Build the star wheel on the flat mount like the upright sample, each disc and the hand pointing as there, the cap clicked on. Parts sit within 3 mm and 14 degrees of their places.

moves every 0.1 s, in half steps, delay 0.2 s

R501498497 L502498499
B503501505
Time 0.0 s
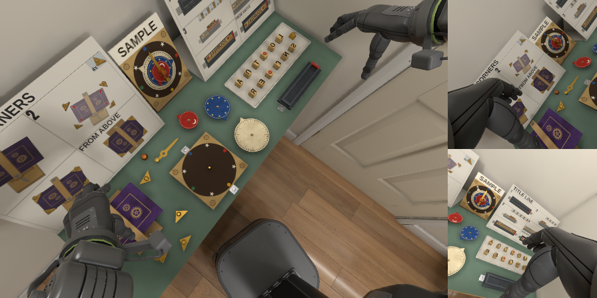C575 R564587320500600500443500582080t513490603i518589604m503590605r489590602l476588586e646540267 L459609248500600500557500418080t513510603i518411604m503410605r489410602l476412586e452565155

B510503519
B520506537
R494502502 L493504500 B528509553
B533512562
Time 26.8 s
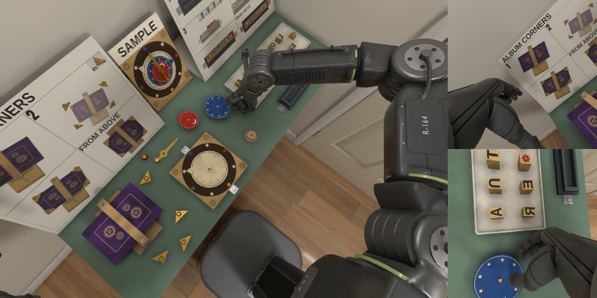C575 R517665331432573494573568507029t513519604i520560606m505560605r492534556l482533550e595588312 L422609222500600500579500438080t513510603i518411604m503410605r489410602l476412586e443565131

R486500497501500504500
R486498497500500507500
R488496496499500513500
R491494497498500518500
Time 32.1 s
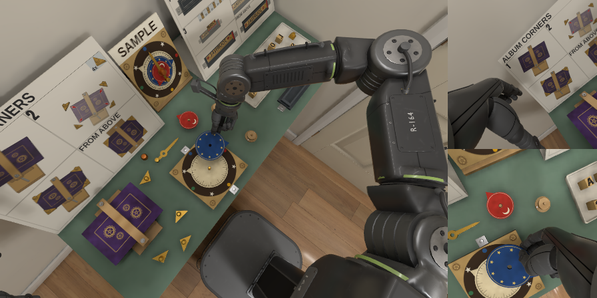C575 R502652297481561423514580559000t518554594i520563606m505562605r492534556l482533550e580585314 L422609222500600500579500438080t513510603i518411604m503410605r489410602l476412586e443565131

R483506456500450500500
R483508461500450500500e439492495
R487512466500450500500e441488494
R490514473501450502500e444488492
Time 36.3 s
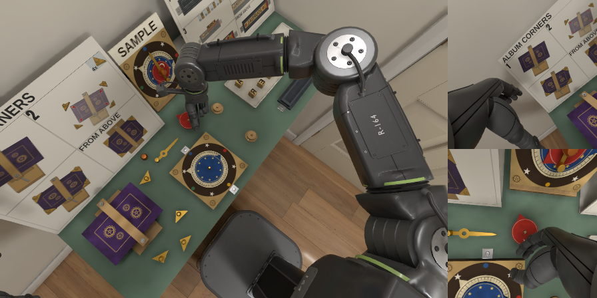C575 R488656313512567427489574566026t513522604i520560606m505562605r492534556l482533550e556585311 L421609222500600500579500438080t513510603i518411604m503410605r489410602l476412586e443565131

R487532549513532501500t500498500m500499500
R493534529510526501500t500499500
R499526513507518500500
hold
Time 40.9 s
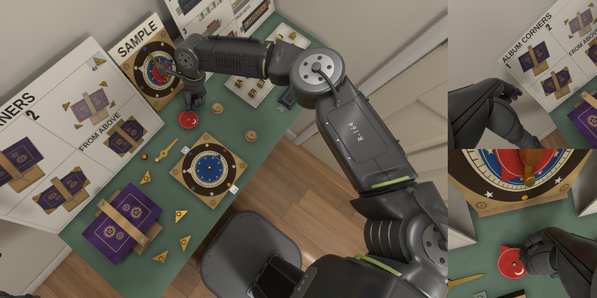C575 R484664321493562422505579562000t518556594i520563605m505563606r492534556l482533550e551592309 L421609222500600500579500438080t513510603i518411604m503410605r489410602l476412586e443565131

R503478498506494498500
R501480497504484499500
R499480496502472499500
R499480491500462500500
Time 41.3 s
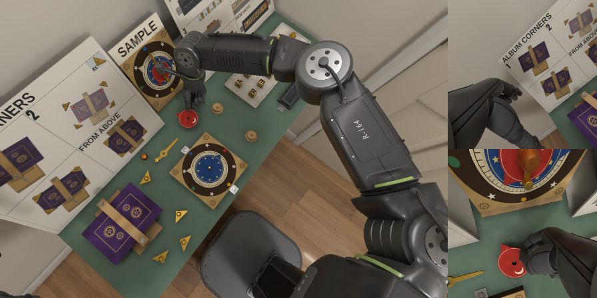C575 R484660321497565424502576565000t518556594i520563605m505563606r492534556l482533550e552590309 L422609222500600500579500438080t513510603i518411604m503410605r489410602l476412586e443565131

R502480484500456500500e472486490 Le499498503
R503480476500452500500e473478489
R506480470500450500500
R508482466500450500500
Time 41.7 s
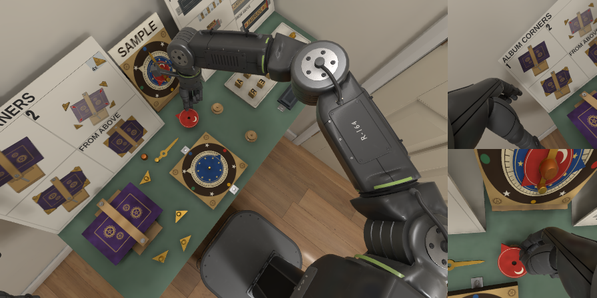C575 R484657319516565425487576563000t518556594i520563605m505563606r492534556l482533550e548588308 L421609222500600500579500438080t513510603i518411604m503410605r489410602l476412586e443565131

R510486457500450500500
R512490453500450500500e492482496
R513492448500450500500e491474494
R516496444500450500500e491474494
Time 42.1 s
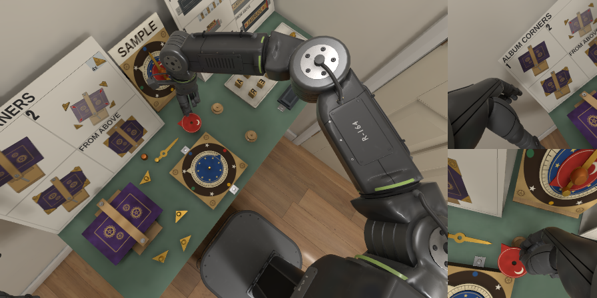C575 R486655313534565432471576558000t518556594i520563605m505563606r492534556l482533550e547585308 L421609222500600500579500438080t513510603i518411604m503410605r489410602l476412586e443565131

R517496443498450501500
R516498441497450499500
R516498441499450498500
R516498441500450500500
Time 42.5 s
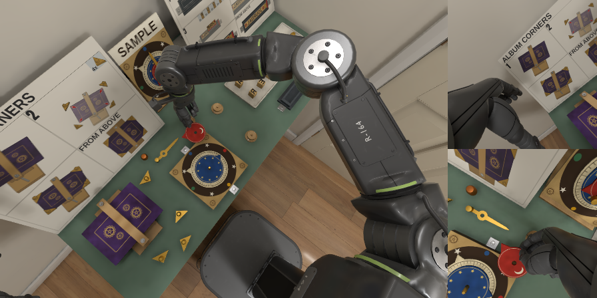C575 R489655305551565444456576548000t518556594i520563605m505563606r492534556l482533550e547581307 L421609222500600500579500438080t513510603i518411604m503410605r489410602l476412586e443565131

R518498440500450500500
R518498440500450500500
R517498443500450500500e488490493
R517500446500450500500e484488491
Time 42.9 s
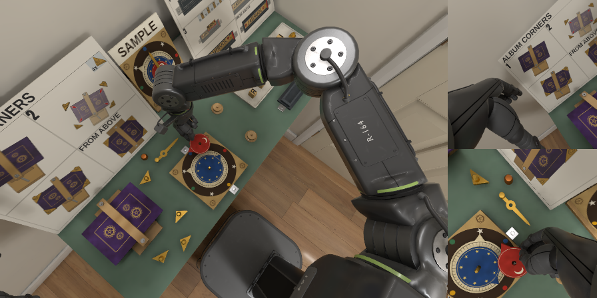C575 R492655296565565461445576534000t518556594i520563605m505563606r492534556l482533550e546579307 L421609222500600500579500438080t513510603i518411604m503410605r489410602l476412586e443565131

R515500450500452500500e484490491
R514500452499452498500e481490489
R513500455497450499500e480486487
R513500458497450499500e475480483
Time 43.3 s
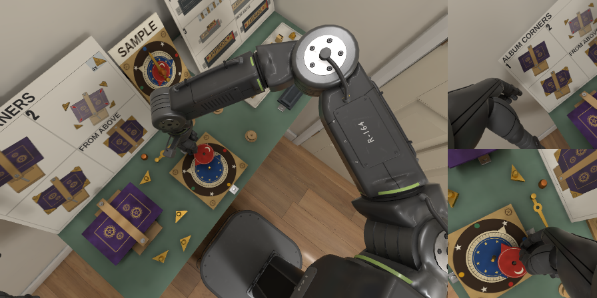C575 R494655288574565480438576517000t518556594i520563605m505563606r492534556l482533550e544577305 L421609222500600500579500438080t513510603i518411604m503410605r489410602l476412586e443565131

R513502462500450500500e477480484
R511502466500450500500e478486486
R511504469500450500500e482492488
R510504472500450500500
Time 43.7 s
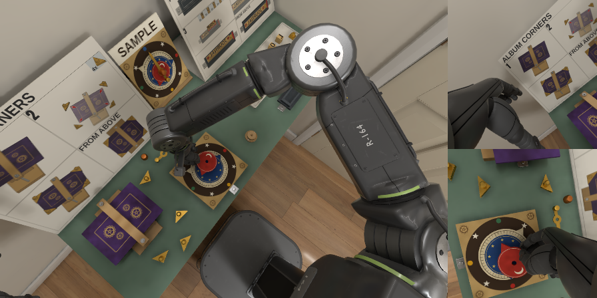C575 R496655282576564502436576499000t518556594i520563605m505563606r492534556l482533550e541574303 L421609222500600500579500438080t513510603i518411604m503410605r489410602l476412586e443565131

R509504477500454500500
R508506483500460500500
R507506488500470500500
hold
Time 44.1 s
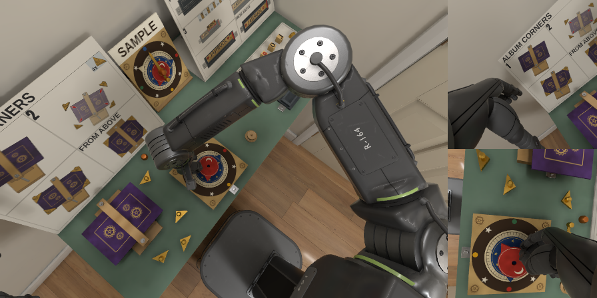C575 R497656279573564522438576481000t518556594i520563605m505563606r492534556l482533550e538573301 L421609222500600500579500438080t513510603i518411604m503410605r489410602l476412586e443565131

hold
hold
R502498499
hold
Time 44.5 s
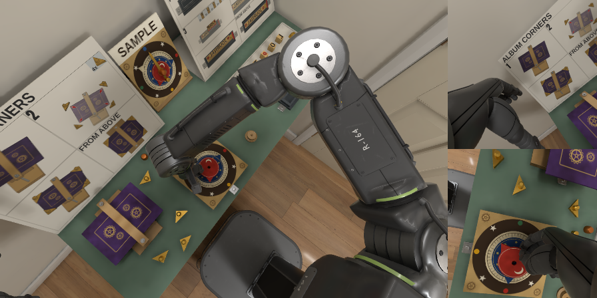C575 R497657278571564527440577477000t518556594i520563605m505563606r492534556l482533550e538573301 L421609222500600500579500438080t513510603i518411604m503410605r489410602l476412586e443565131

R502498499500498500500
R503500498501494497500
R503502498503490493500
R503506498503490493500
R503512498
R503516501
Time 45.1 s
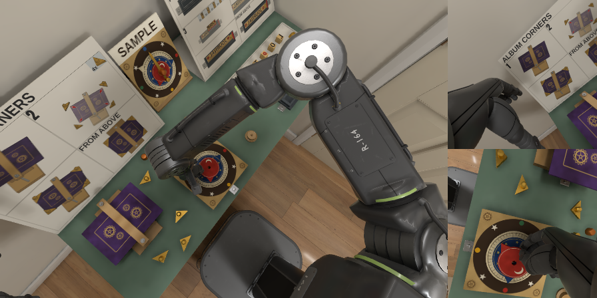C575 R498657278572562531443578475000t518556594i520563605m505563606r492534556l482533550e536574300 L421609222500600500579500438080t513510603i518411604m503410605r489410602l476412586e443565131

R503518501
hold
hold
hold
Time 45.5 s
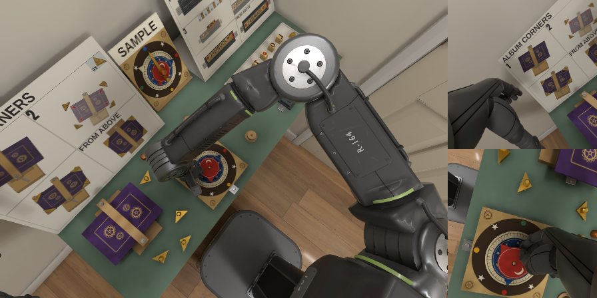C575 R498660278572561532444579475000t518556594i520563605m505563606r492534556l482533550e535575300 L421609222500600500579500438080t513510603i518411604m503410605r489410602l476412586e443565131

hold
hold
hold
R503500501
hold
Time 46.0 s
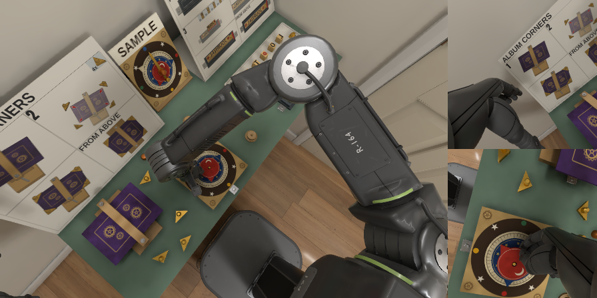C575 R498660278572562532444579475000t517556594i520563605m505563606r492534556l482533550e535576300 L421609222500600500579500438080t513510603i518411604m503410605r489410602l476412586e443565131

hold
R506500501500504500500
R506500501500508500500
hold
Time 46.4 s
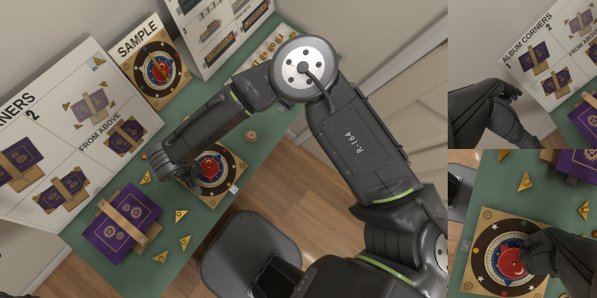C575 R498660278572562532444579475000t518556594i520563605m505563606r492534556l482533550e535576300 L421609222500600500579500438080t513510603i518411604m503410605r489410602l476412586e443565131

R504500502
hold
hold
Rt500502499i500498500m500498500
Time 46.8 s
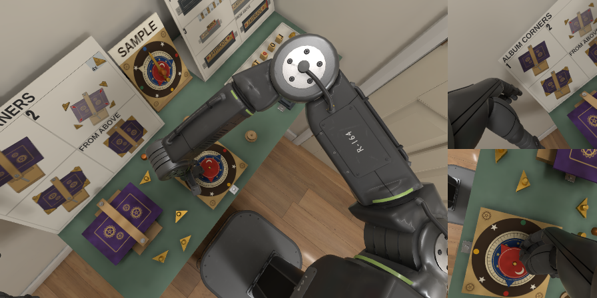C575 R498660278573562530443579477000t518556594i520563605m505563606r492534556l482533550e536576300 L421609222500600500579500438080t513510603i518411604m503410605r489410602l476412586e443565131

R502500499t500499500i500499500m499500500
Ri500501500m500501500
R499500498t500498501i500501500m500502500
R496500498t500498501i500502500m500503500
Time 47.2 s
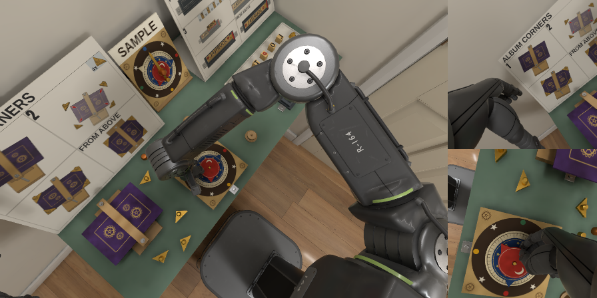C575 R498660278573562530443579477000t518555594i520564606m505562606r492534556l482533550e536576300 L421609222500600500579500438080t513510603i518411604m503410605r489410602l476412586e443565131

R492500496t500497501i500503500m500505500
R488500493t500495501i500504500m500507500
R486500493t500497500i500503500m500508500e482500488
R482498491i500500499m500509500
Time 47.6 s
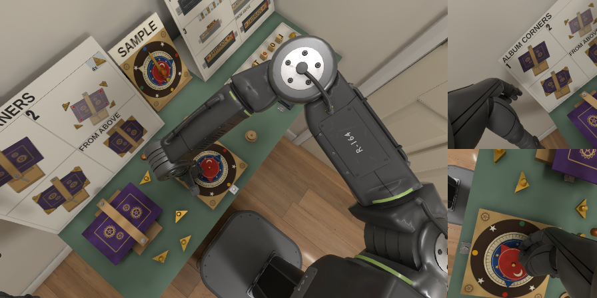C575 R496660278573562530443579477002t518551595i520568606m505563605r492534556l482533550e535576300 L421609222500600500579500438080t513510603i518411604m503410605r489410602l476412586e443565131

R480496492i500499500m500508500
R481484496497498509500
R479474502492498520500i500498500
R466468510486496533500t499493504i500497500m500498501
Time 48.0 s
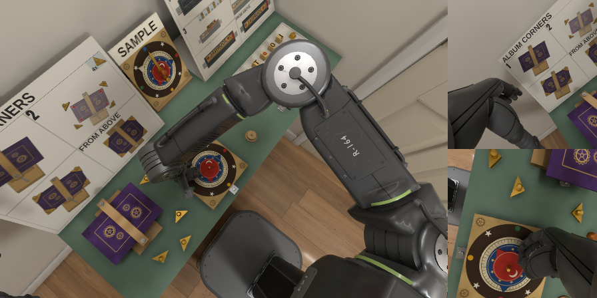C575 R493659277573562530442578476006t518550594i520567605m505571605r492534556l482533550e532576298 L421609222500600500579500438080t513510603i518411604m503410605r489410602l476412586e443565131

R452470518483496540500t497479508i500496500m500494500
R430476525481496544500t496475508i500495500m500492500
R416484529479494545500t497478506i500496500m500493499e520516516
R408492532479494548500t498486503i500497500m500494500
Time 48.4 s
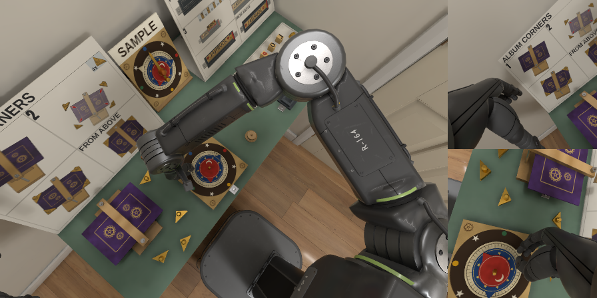C575 R483655279556580524427561468021t514530602i520562605m505566606r492534556l482533550e538575302 L422609222500600500579500438080t513510603i518411604m503410605r489410602l476412586e443565131

R408502532479494548500m500495500
R417516531479496548500t499496501
R429528528479496548500
R451540520479496548500t500498500
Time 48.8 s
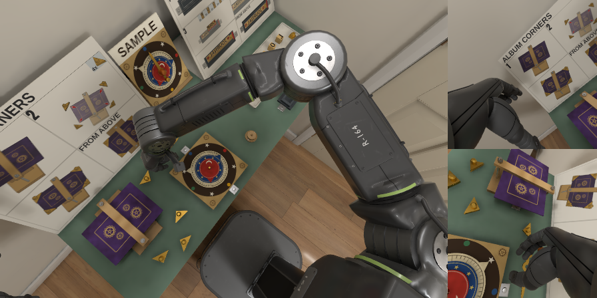C575 R469656283536592516417539460027t513520604i520560605m505560605r492534556l482533550e540580304 L421609222500600500579500438080t513510603i518411604m503410605r489410602l476412586e443565131

R469546515479496548500t500499500
R488544511480496542500
R497536507483496535500
R502524503488498525500
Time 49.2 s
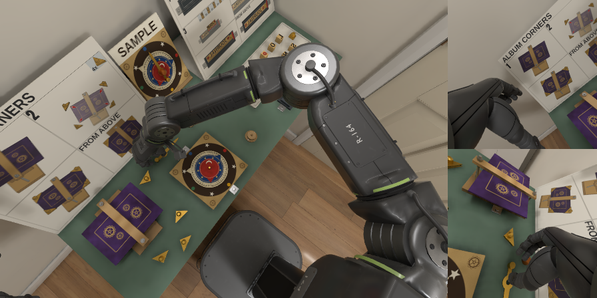C575 R462662286511599505412512455029t513519605i520560605m505560605r492534556l482533550e545590307 L421609222500600500579500438080t513510603i518411604m503410605r489410602l476412586e443565131

hold
hold
hold
hold
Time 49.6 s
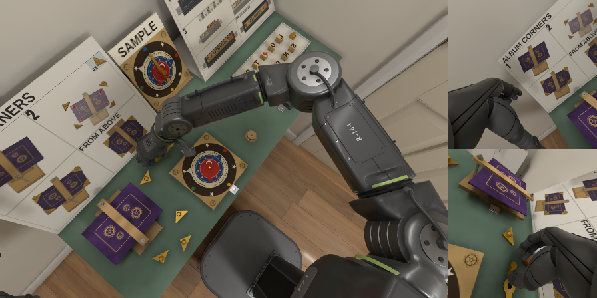C575 R461666286501600500411501454029t513519605i520560605m505560605r492534556l482533550e550595308 L421609222500600500579500438080t513510603i518411604m503410605r489410602l476412586e443565131

R501504497t500502500i500499500m500499500
R501508497t500509498i499496499m500496499r500500499l500500499
R501512497t500503500i500499500m500499500r500501500l501500500
R501512497t501509498i500495499m500496499r500500499l500500499
R502512499t500498500i500499500m501500500r500500501l500500501e491504497
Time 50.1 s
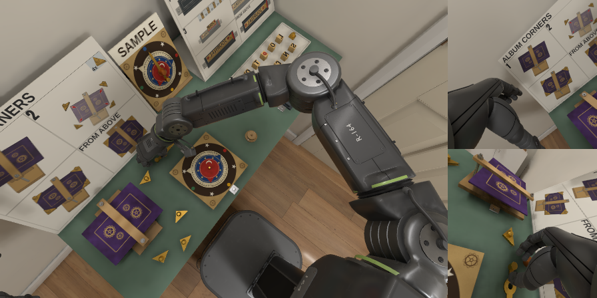C575 R461667286500600500411500454021t513524604i520558605m505557605r492534555l482533550e549596308 L421609222500600500579500438080t513510603i518411604m503410605r489410602l476412586e443565131

R502512499t500497500
hold
Rt500498501
Rt500499501
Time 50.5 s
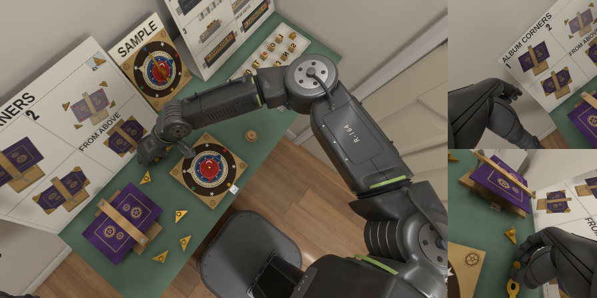C575 R461669286501600500411500454021t513523604i520556605m506557605r492534556l482533550e549597308 L421609222500600500579500438080t513510603i518411604m503410605r489410602l476412586e443565131

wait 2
Rt500503500i500499501m500498501
Rt500506500i500497501m500496501
Ri500496500m500495500
Rt500505500i500494500m500494500
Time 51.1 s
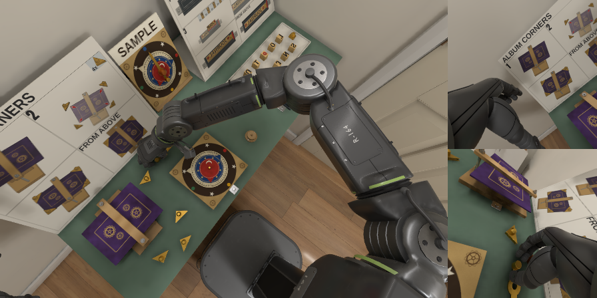C575 R461669286500600500411500454019t513524605i520556606m506556606r492534556l482533550e549597308 L421609222500600500579500438080t513510603i518411604m503410605r489410602l476412586e443565131

Rt500505500i500494500m500494500
Rt500505500i500494500m500494500
Rt500504499i500497499m499497499r500500499l500500499
Rt501510496i499496498m499496497r500500498l500500498
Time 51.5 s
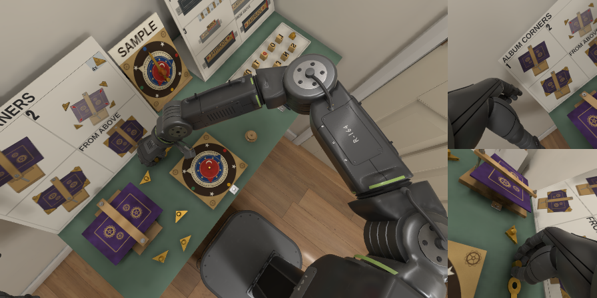C575 R461669286500600500411500454007t513529605i520549606m506549606r492534556l482533550e549597308 L421609222500600500579500438080t513510603i518411604m503410605r489410602l476412586e443565131

Rt501515494i499494497m499494496r500500497l501500498
Rt501515494l501501498
Rt501509497i499496498m500495498r500500498l501501498
Rr500500498
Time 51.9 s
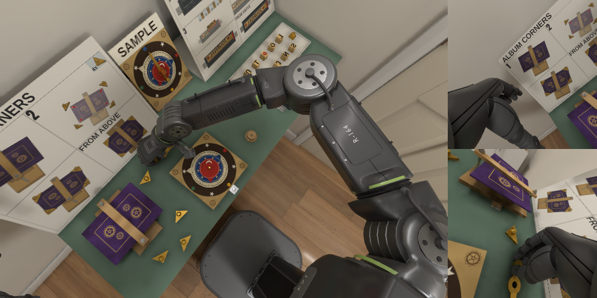C575 R461669286500600500411500454005t513531604i520548605m505549605r492534553l482533548e549597308 L421609222500600500579500438080t513510603i518411604m503410605r489410602l476412586e443565131

Rr500500498l500500498
Rt500509497i499495499r500500498l500500498
hold
R502496499r500500498l500500498
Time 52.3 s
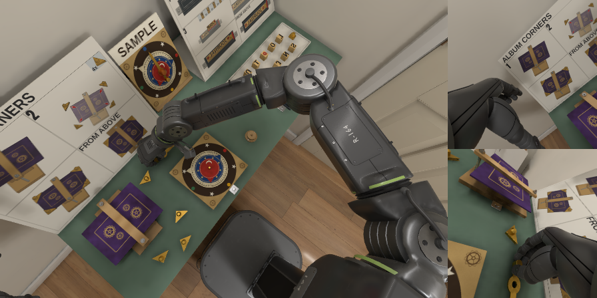C575 R461669286500600500411500454005t513531604i520549605m505549605r492534551l482534546e549597308 L421609222500600500579500438080t513510603i518411604m503410605r489410602l476412586e443565131

R502492499
R502488499
R502482499r500501498l500501499
R503478501499494503500
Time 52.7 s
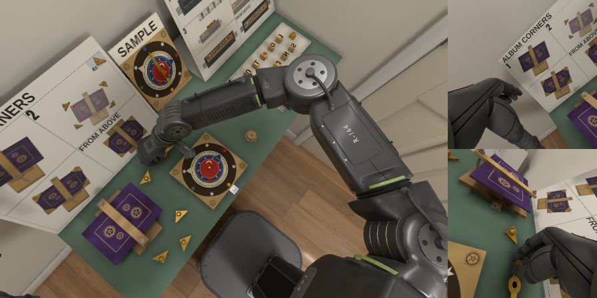C575 R461668286500600500411500454005t513531604i520549605m505549605r492534549l482534544e549596308 L421609222500600500579500438080t513510603i518411604m503410605r489410602l476412586e443565131

R503476501499484503500
R506474498500472500500
R508468497500462500500i499495498r499501499l500501499
R516464494500456500500
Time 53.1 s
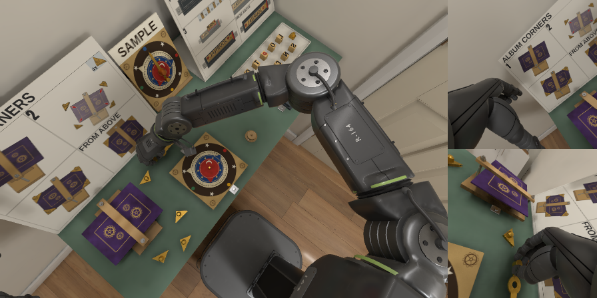C575 R461665286500600500415500448005t513531604i520549605m505549605r492535548l482535543e550596308 L421609222500600500579500438080t513510603i518411604m503410605r489410602l476412586e443565131

R526460495500452500500
R539462491500450500500t500510496m500494497r500501500e512496504
R552466487500450500500t501512496i499494498e519494507
R564474484500450500500t501513495m500493497e523494509
